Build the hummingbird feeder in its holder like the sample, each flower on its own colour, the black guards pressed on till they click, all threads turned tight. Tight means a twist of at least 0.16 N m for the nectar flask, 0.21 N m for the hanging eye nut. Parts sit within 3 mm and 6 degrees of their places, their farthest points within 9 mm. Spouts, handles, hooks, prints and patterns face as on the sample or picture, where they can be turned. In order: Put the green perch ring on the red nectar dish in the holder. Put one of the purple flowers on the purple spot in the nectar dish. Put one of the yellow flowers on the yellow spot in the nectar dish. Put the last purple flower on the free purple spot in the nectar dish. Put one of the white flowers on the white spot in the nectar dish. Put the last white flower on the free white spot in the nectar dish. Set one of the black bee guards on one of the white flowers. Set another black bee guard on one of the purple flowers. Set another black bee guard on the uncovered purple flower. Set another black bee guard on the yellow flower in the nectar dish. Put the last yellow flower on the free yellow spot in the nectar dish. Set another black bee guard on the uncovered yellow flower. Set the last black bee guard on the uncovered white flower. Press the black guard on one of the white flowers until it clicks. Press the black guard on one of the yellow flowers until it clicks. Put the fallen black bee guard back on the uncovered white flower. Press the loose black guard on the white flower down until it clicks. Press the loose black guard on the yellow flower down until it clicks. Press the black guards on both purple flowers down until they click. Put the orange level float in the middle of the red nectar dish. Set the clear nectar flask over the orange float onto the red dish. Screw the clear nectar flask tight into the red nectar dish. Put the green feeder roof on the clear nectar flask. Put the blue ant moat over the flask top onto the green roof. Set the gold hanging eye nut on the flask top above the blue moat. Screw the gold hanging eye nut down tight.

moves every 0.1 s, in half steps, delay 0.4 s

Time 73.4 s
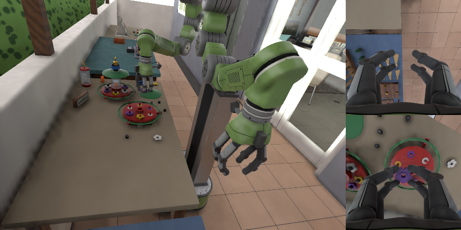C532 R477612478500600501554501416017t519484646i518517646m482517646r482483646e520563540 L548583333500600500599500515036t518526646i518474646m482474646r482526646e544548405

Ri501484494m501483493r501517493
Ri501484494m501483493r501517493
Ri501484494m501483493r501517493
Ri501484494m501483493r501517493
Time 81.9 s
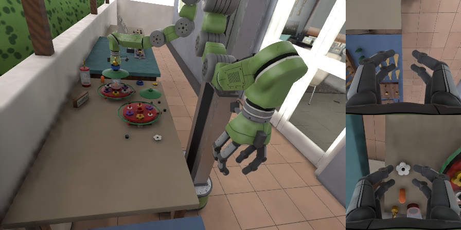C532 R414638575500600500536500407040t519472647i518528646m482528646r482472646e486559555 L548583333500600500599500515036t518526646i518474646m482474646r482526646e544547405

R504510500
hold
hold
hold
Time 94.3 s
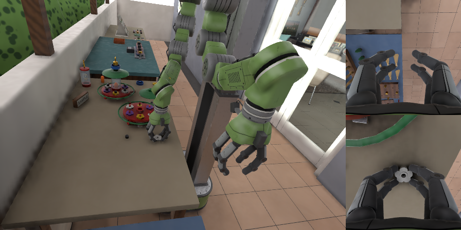C532 R500647428500600500595500530020t518483647i518519647m482520647r482482647e515560500 L548583333500600500599500515036t518526646i518474646m482474646r482526646e544547405

R500498504t500513494i500481492m500481492r500519492
R500492504t500513495
R502484502
R502476500
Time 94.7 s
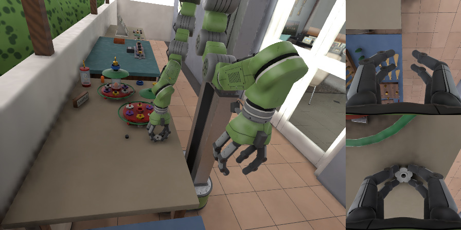C532 R500647428500600500595500530017t518484646i518517646m482518646r482484646e515560500 L548583332500600500599500515036t518526646i518474646m482474646r482526646e544547405

R502474504
R500480502
hold
R502498502
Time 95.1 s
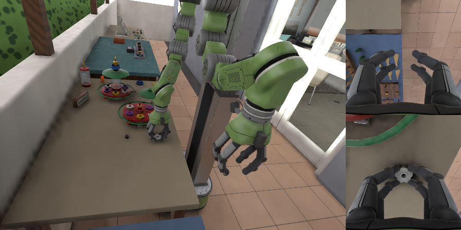C532 R500646428500600500595500530017t519485646i518517646m482517646r482484646e515560501 L548583332500600500599500515036t518526646i518474646m482474646r482526646e544547405

hold
R502496504500498500500
R499478510500492500500
R494454519500486500500
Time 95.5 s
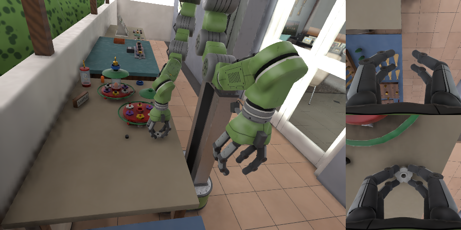C532 R500642428500600500595500530017t519485646i518517646m482517646r482484646e515560502 L548583333500600500599500515036t518526646i518474646m482474646r482526646e544547405

R489426529500480500500
R486410541500474500500
R478412558500472500500
R472432575502474500500
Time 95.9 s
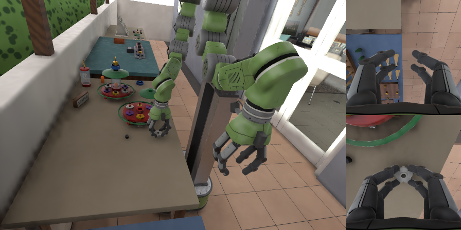C532 R500639429500600500594500533017t519485646i518517646m482517646r482484646e515560503 L548583332500600500599500515036t518526646i518474646m482474646r482526646e544547405

R466462589502474500500
R466486595502472500500
R469498585502472500500
R474500570502474500500
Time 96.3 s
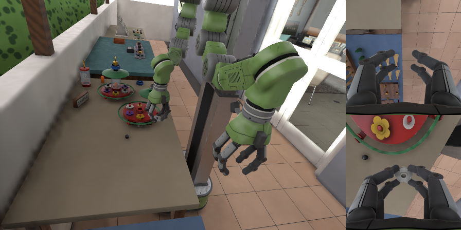C532 R495621441500600499586501551017t519485646i518517646m482517646r482484646e516559516 L548583333500600500599500515036t518526646i518474646m482474646r482526646e544546405

R481500550502478500500
R486500533502484500500
R494500517
hold
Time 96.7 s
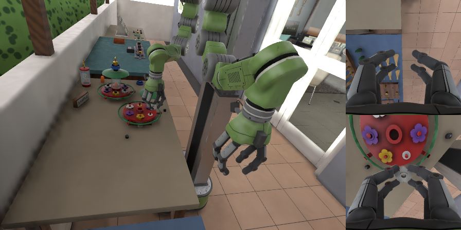C532 R490619456500600499576501565017t519485646i518517646m482517646r482484646e517560527 L548583333500600500599500515036t518526646i518474646m482474646r482526646e544546405

hold
hold
R502518502500498500500
R502536500
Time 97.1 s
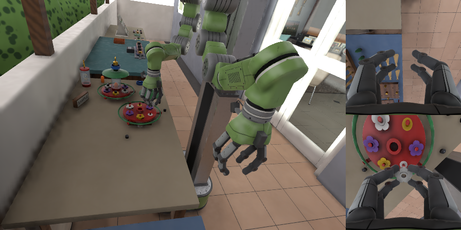C532 R487619462500600500570500572017t519485646i518517646m482517646r482484646e518560532 L548583332500600500599500515036t518526646i518474646m482474646r482526646e544547405

R500546500500498502500
R500544502
R502538502
R502530504
R500526502
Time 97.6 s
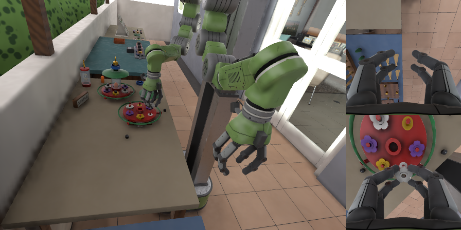C532 R487623462500600500569500572017t519485646i518517646m482517646r482484646e518561532 L548583333500600500599500515036t518526646i518474646m482474646r482526646e544547405

R500526502
R502518502
Ri501481492m501482493r501519492
Rt499512495i501481492m501482493r501519492
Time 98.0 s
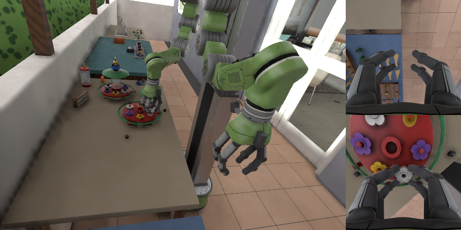C532 R487631461500600500569500573017t519485646i518517646m482517646r482484646e518563532 L548583332500600500599500515036t518526646i518474646m482474646r482526646e544547405

Ri501481492m501482493r501519492
Ri501481492m501482493r501519492
Ri501481492m501482493r501519492
Rt500506498i501490497m501490497r501510497
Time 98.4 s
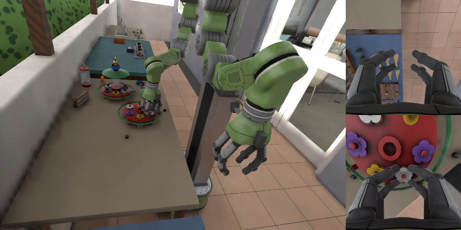C532 R487635461499600500569500573017t519485646i518517646m482517646r482484646e518564532 L548583333500600500599500515036t518526646i518474646m482474646r482526646e544547405

R500502502t501500500i500499500m500499500r500501500
Rt500499500i500501500m500501500r500499500
Rt500499500i500501500m500501500r500499500
R502498502t499498500i500502500m500502500r500498500
R502490502t500497500i500503500m500503500r500497500
R500478502t500490500i500509500m500509500r500491500
R500466502t500490500i500509500m500509500r500491500
R500458502t500493500i500506500m500506500
R502452502t500498500m500502500r500497500
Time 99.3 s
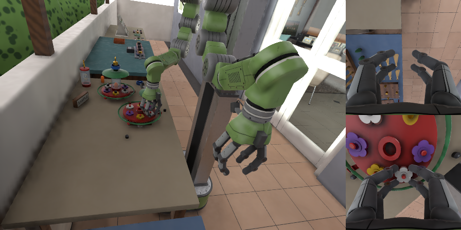C532 R487634461500600500569500573021t519482647i518519646m482520646r482481646e518564532 L548583333500600500599500515036t518526646i518474646m482474646r482526646e544547405

R502442502e498476498 Le500502498
R500426500
R496412502500498500500
R490398503
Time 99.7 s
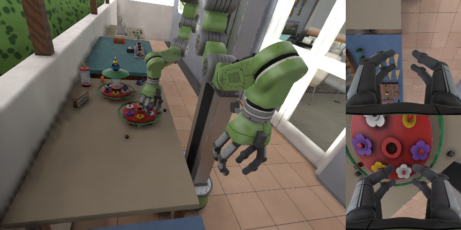C532 R487628461500600500569500573040t519472647i518528646m482528646r482473647e518563532 L548583333500600500599500515036t518526646i518474646m482474646r482526646e544547405

R469400507
R436416513502498498500
R408442518502496498500
R391462519
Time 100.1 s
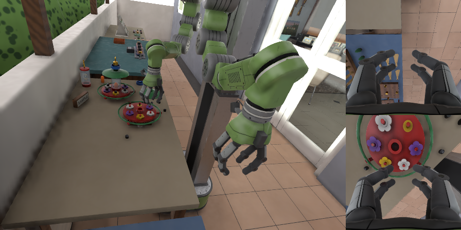C532 R487614461499600500568501573040t519472647i518528646m482528646r482472647e518558532 L548583332500600500599500515036t518526646i518474646m482474646r482526646e544547405

R385476520
R385486522500498502500
R385492522
R385496524500498502500
